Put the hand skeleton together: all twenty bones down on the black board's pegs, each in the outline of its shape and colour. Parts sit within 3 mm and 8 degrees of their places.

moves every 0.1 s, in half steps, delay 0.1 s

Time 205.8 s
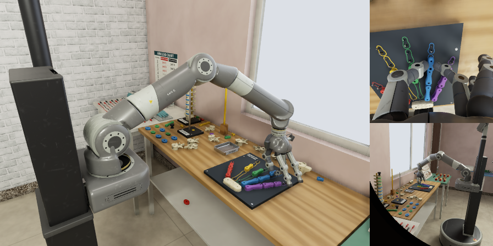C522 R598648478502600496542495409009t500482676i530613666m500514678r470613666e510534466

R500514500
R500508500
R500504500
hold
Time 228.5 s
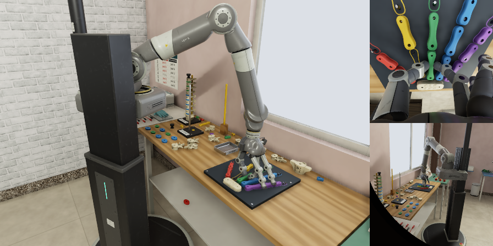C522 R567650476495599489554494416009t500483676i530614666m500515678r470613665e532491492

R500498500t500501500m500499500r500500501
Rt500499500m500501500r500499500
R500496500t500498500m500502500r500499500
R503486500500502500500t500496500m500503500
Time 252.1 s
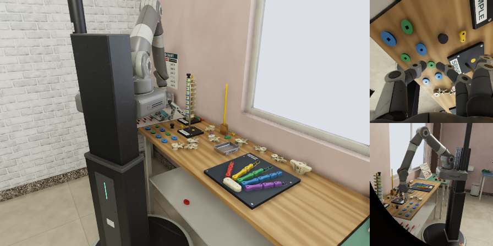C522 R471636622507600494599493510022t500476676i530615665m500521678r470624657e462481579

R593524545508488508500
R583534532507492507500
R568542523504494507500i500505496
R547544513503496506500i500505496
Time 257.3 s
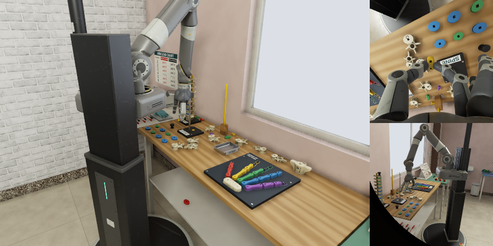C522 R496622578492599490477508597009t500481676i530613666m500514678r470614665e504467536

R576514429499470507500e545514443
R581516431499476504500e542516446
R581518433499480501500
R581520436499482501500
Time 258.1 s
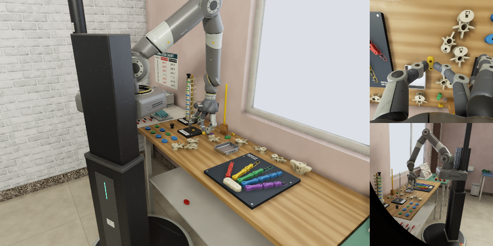C522 R531630548490599487446505584009t500481676i530613666m500514678r470614665e521476513

R581522439503492497500
R581522436503494497500e525528443
R581522436504494496500
R581522436506494497500
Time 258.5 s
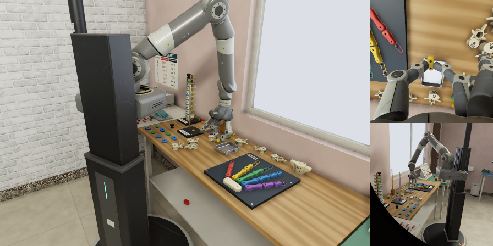C522 R549635534492599489441504581009t500481676i530613666m500514678r470614665e527482501

R578520436507496496500
R579520435506496494500
R578522433507496493500
R576524435507498493500
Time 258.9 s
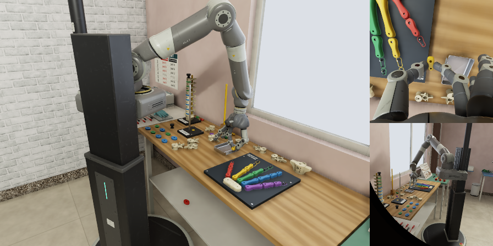C522 R567640520494600493438502578009t500481676i530613666m500514678r470614665e530489488

R572522436507498493500
R561522448507498493500
R545520460506498494500
R527516476
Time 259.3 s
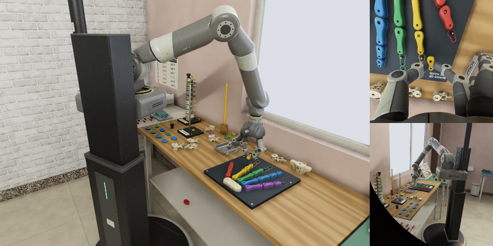C522 R581645508498600499437500578009t500481676i530613666m500514678r470614665e532497477

R513512490500500497500
R503506497500500497500
hold
hold
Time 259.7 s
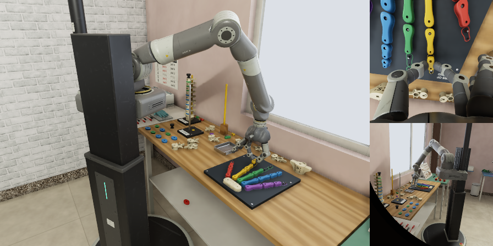C522 R584648505500600500437500577009t500481676i530613666m500514678r470614665e532499476

R500502500
R501506501501500499500
R501512501
R500514500
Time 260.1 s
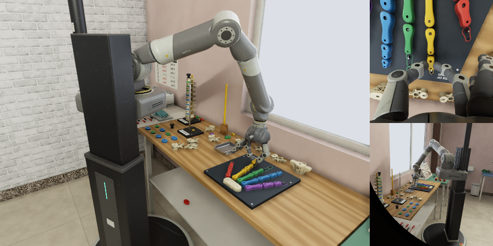C522 R584648505501600500437500577009t500481676i530613666m500514678r470614665e533500476

R500512500
R500508500
R500504500
hold
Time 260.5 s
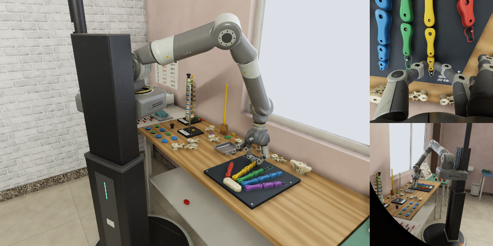C522 R584651505501600500437500577009t500482676i530613666m500514678r470614665e533501476

hold
Rm500499500
R500500500t500499500m500499500
R500498500t500498500m500501500
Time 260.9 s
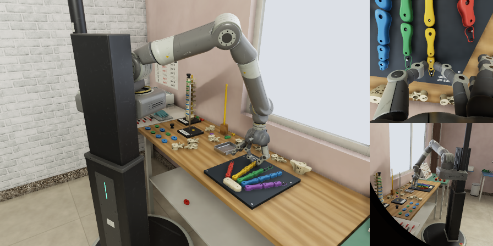C522 R584651505501600500437500577009t500482676i530613666m500514678r470614665e533501477

R500496500t500497500m500503500
R499486504t500496500m500504500
R494476511t500501500i500501499m500501500r500501500
R484468530t500493500i500506496m500508500r500506496e490472507
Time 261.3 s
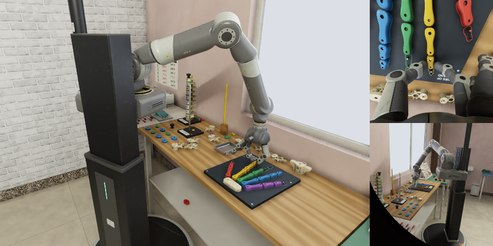C522 R584648506501600500437500577016t500478676i530613666m500517678r470614665e533499477

R473464552i500509493m500509500r500508494
R463474579i500508493r500507494
R455488602i500505496r500505495
R456496612i500503497r500503497
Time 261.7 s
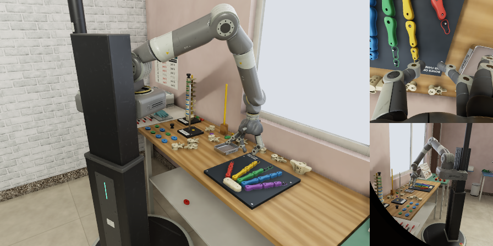C522 R576642523501600500437500577030t500473676i530619662m500526678r470622659e532492486

R462498615i500503497r500502498
R465500617501496499500i500505496r500502499
R469500619504494499500i500505496
R476500617504492499500
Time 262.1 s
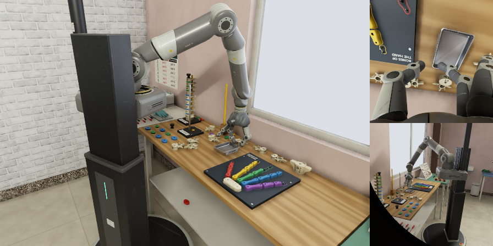C522 R568642548502600501435500576031t500472676i530621661m500526678r470625656e532491504

R483500619506488497500i500504496e503516559
R487502620507486496500
R493504617507488496500
R497518605507490496500
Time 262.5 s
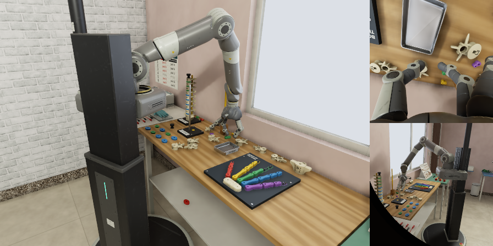C522 R566643575504600506428499570031t500472676i530624657m500526678r470625657e532496518

R500532585507490496500
R503534554
R503526528504496499500
R501514510
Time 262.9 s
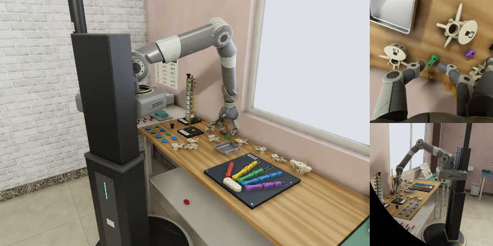C522 R566649588505599509425498566031t500472676i530624657m500526678r470625657e533504526

hold
hold
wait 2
R500508500
R500518500
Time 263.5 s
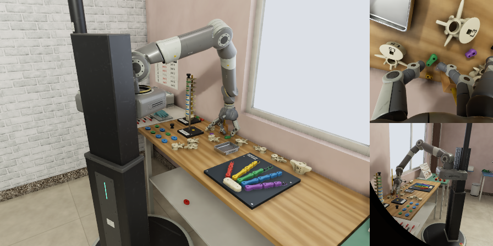C522 R566650588505599510425498566031t500472676i530625657m500526678r470625657e534505526

R500522500
R500518500
R500510500
R500504500
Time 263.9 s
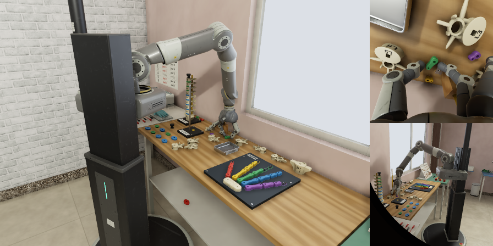C522 R566654588505599510425498566031t500472676i530624657m500526678r470625657e534507528

Rt500504500m500494500
hold
hold
Rt500504500m500494500
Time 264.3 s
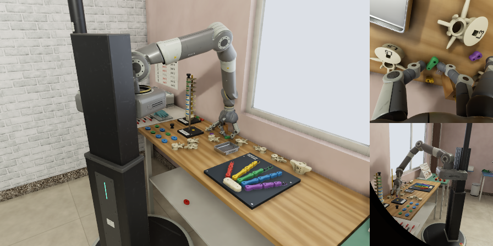C522 R566654588506599509425498566024t500474676i530624657m500522678r470625657e534507528

Rt500505500m500494500
Rm500494500
Rt500505500m500494500
Rt500505500m500494500
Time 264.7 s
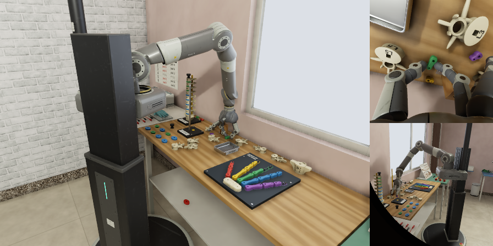C522 R566654588506599509425498566015t500478676i530624657m500515678r470625657e534507528

Rt500505500m500494500
Rt500501500m500498499
Rt500502499i500497503m500496498r500498502
Ri500494505r500496503
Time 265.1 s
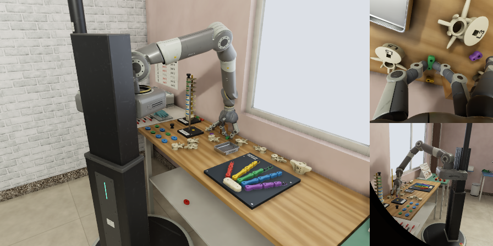C522 R566654588506599509425498566010t500479676i530624657m500512679r470625657e534507528

Rt500504499i500493506m500494498r500495504
Ri500493505m500495498r500496503
R497502503i500494504r500494505
R497498503
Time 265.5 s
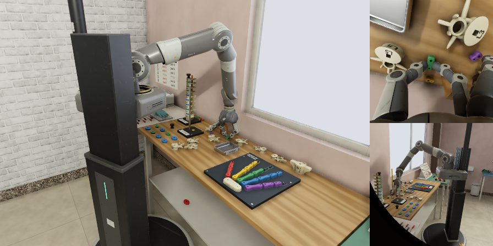C522 R566654588506599509425498566009t500479676i530617663m500511678r470619661e534507528

R497490500i500498502m500496499r500495504
R499482499
R500484500
R500492500
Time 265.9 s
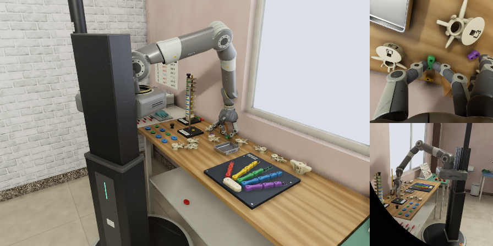C522 R566651588506599510425498566009t500480676i530614666m500512679r470614666e534505527

hold
hold
R500490497
R497478489
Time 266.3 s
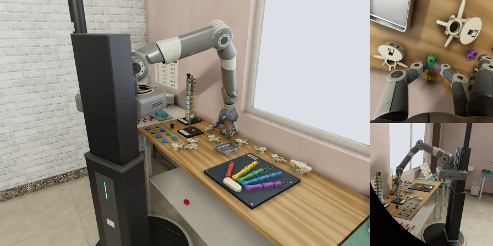C522 R566651588505599510425498566009t500480676i530614666m500512679r470614666e534504526

R493466465500502500500
R489462438
R490472405499504501500e494454438
R490488383499504501500e496462428
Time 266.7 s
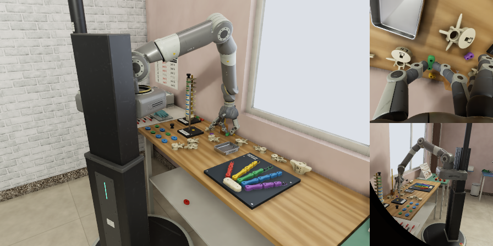C522 R564644578506599510425498567009t500480676i530614666m500512679r470614666e532495518

R496498374500504500500e497470424
R503500376500506500500
R513500377499506501500
R524500380499504501500
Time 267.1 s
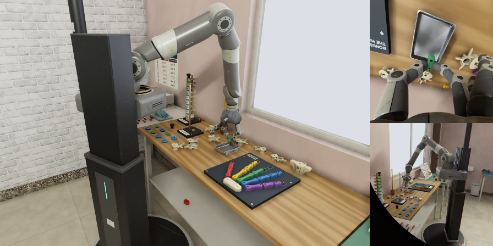C522 R564643551506599509428498570009t500480676i530614666m500512679r470614666e531489501

R532500383500504500500
R540500384500506500500
R549500388499506501500
R558502391499506501500
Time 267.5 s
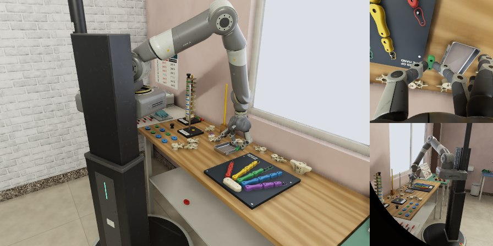C522 R572643525506599509431498572009t500480676i530614666m500512679r470614666e530491480

R566502394500504500500
R571502398500504500500
R569508414499506499500
R561516431
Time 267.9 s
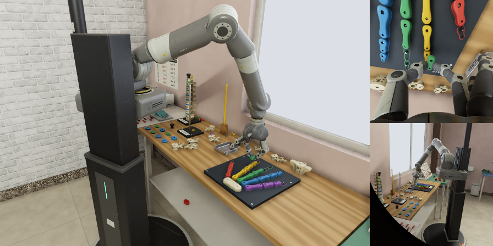C522 R587643502506599509433497574009t500480676i530613666m500512679r470614666e528499465

R542518458
R523514477500502500500
R507508493
hold
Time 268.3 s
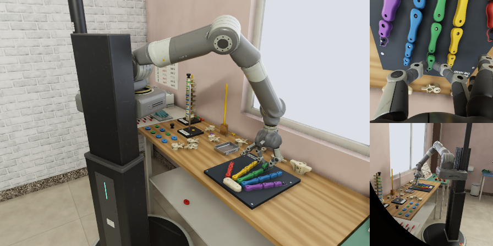C522 R594647494506599509435497576009t500480676i530613666m500512679r470614666e529505461

hold
R500500500500500497500
hold
hold
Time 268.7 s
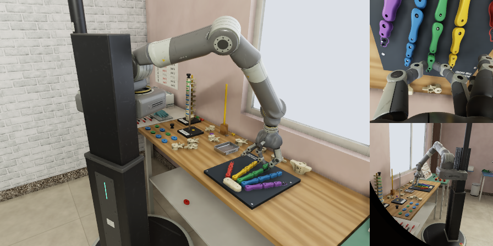C522 R594647494507599509435498576009t500480676i530613666m500512679r470614666e529504462

R499502501
R500506503
R500512503499498501500
R500514500
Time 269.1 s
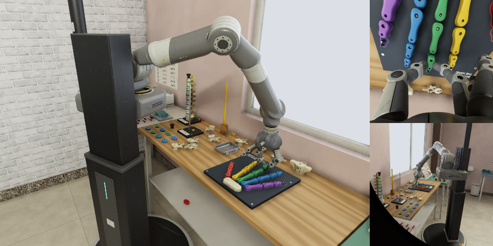C522 R594648494507599509435498576009t500480676i530613666m500512679r470614666e530505462

R500514500
R500510500
hold
hold
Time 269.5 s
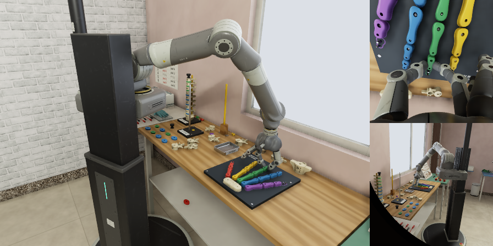C522 R594650494506599508434498575009t500480676i530613666m500512679r470614666e531507463

Rt500502499m500496498
R500500500t500501500m500499500
R500498500t500499500m500501500
R500496500t500498500m500502500
R497486503501502501500t500496500m500503500
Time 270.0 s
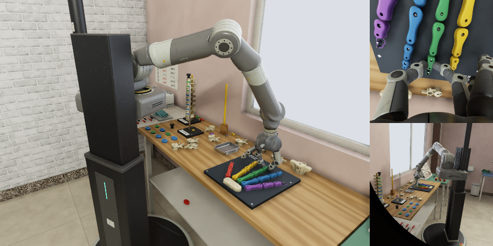C522 R594650494506599508434498575011t500479676i530613666m500513679r470614666e531507463

R493476510t500499500m500500499e492484494
R479468527499504501500t500496500i500503498m500507500r500503498
R462466550500508503500i500507495m500508500r500507495
R448474578499512504500t500499500i500508493m500507500r500508494
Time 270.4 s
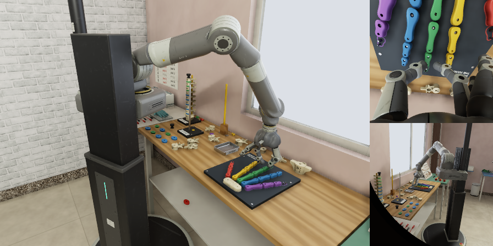C522 R592646497506600508436497576015t500477676i530614666m500515678r470615665e529503463

R435488596497514506500i500507494r500506495
R431496606497516506500i500504496r500504496
R432498610499516507500i500503497r500503497
R435500610499516507500i500505496e507484581
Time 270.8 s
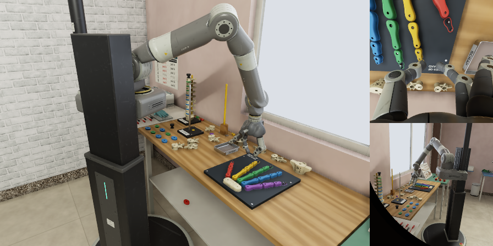C522 R577642519503600506446496584023t500476676i530620661m500522679r470622659e531491483

R438500613499516507500r500505496
R439500615500514506500i500505496
R443500616500512506500i500504496r500503497
R446500616500510506500i500502498
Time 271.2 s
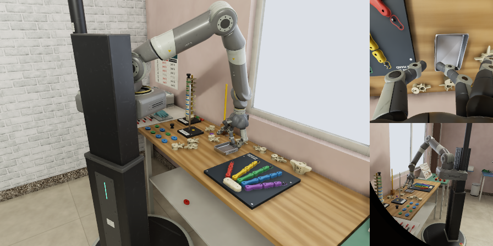C522 R563642544499600505456495590023t500476676i530623659m500522679r470625657e531489502

R448500617
R451500620
R455500622500500500500
R458500622
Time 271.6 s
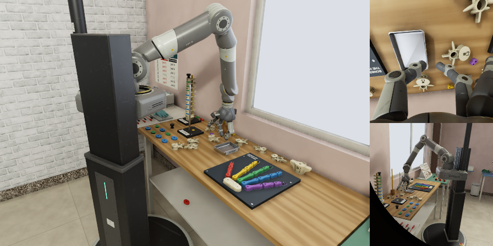C522 R552642570497600505459495591023t500476676i530624657m500522679r470625657e529491522

R462504620
R468518606e492534568
R475532585
R486534554
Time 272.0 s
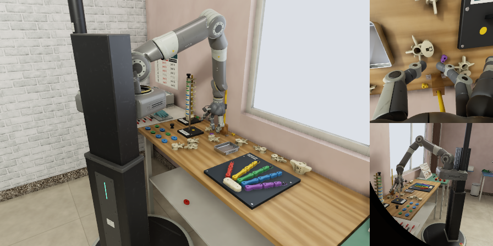C522 R544645595497600504459495591023t500476676i530624657m500522679r470625657e526498538

R494526528
R499512510
hold
hold
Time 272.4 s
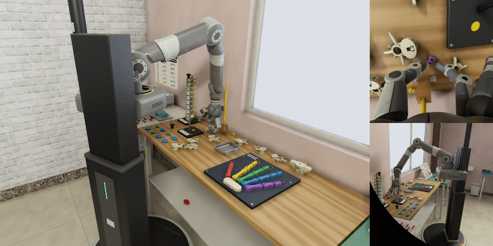C522 R543650601497600505459495591023t500476676i530624657m500522679r470625657e526501541

R500510500
R500520500
R500522500
R500516500t500505500m500495500
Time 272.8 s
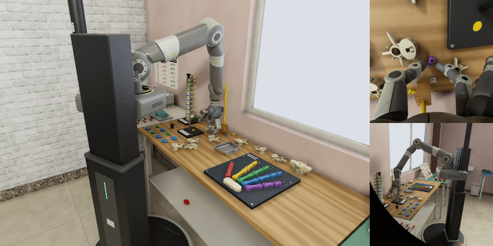C522 R543652601497600505459495591023t500476676i530624657m500522679r470625657e527504542

R499510499t500506500m500494500
R500504500t500506500m500494500
Rt500506500m500494500
Rt500506500m500494500
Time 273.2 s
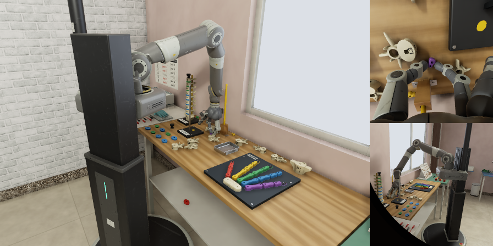C522 R543654601498600505459495591012t500481676i530624657m500516679r470625657e527505543

Rt500506500m500494500
Rt500502499i500499501m500495498r500498501
Rt500502498i500495504m500495497r500494505
Ri500494505r500494505
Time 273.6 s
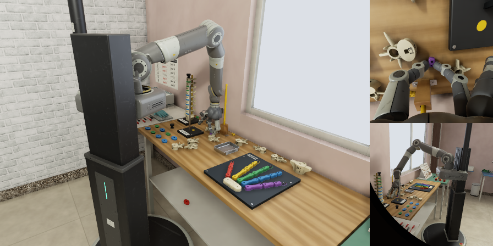C522 R543654601498600505459495591008t500482676i530623658m500514679r470622658e527504543

R500500500i500493505
R500494500i500494505r500495504
R500486500i500495504r500495504
R500480500
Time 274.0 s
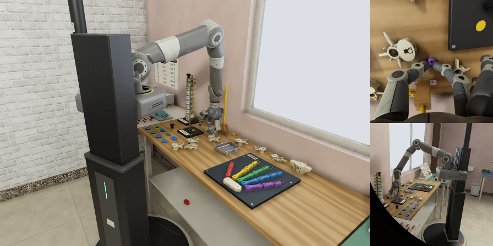C522 R543653601498600505459495591008t500482676i530616664m500514678r470616664e527503542

R499486499
hold
hold
hold
R501488496
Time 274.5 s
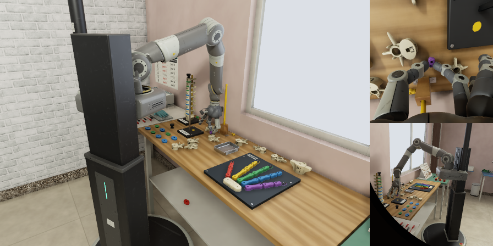C522 R543651601498600505459495591008t500482676i530614666m500514678r470614665e526502542

R504478490
R510466467
R517464441500502500500
R528474412
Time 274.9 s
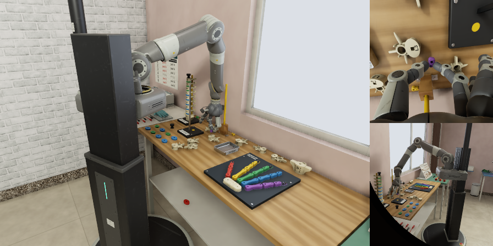C522 R544645596498600505459495591008t500482676i530614666m500514678r470614665e526495536

R534490390500504500500
R538498380
R542500378499504501500
R545500378
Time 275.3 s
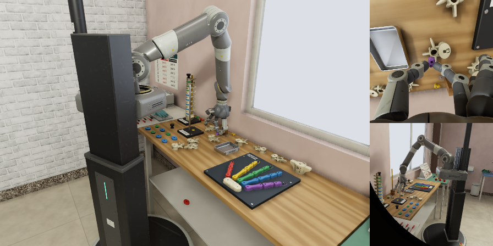C522 R552643572498600505461494592008t500482676i530614666m500514678r470614665e529490519

R547500380500504500500e514498404
R547500380e510502402
R548500378499502501500
R552500383499504501500
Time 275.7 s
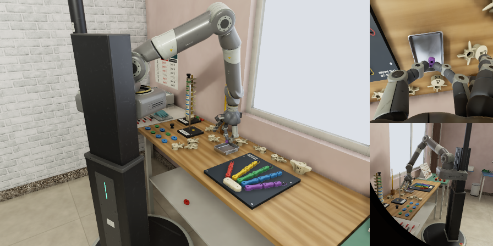C522 R562643545498600506463494593008t500482676i530614666m500514678r470614665e531490498

R554500384
R554500384500504500500
R555500385499504499500
R558500385499504499500
